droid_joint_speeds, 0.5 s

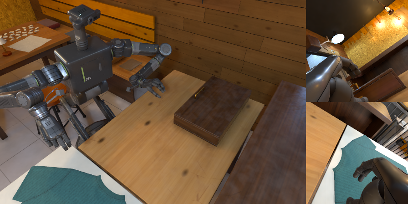R joints 141 78 -111 112 -94 74 -141, 480 -369 204, 0 6 -100, 100 -5 -1, 44, tips 15 17 124, 24 76 125, 6 76 125, -10 40 66, -22 39 60. L joints 75 62 -116 141 -55 -101 106, 444 238 91, 90 13 -42, -41 -6 -91, 52, tips 15 -14 125, 24 -80 125, 7 -80 126, -10 -40 66, -21 -39 60. Torso joints 188. Base. Camera 1138 -456 899, -55 50 -67, 69 73 -2

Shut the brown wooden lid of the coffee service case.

done
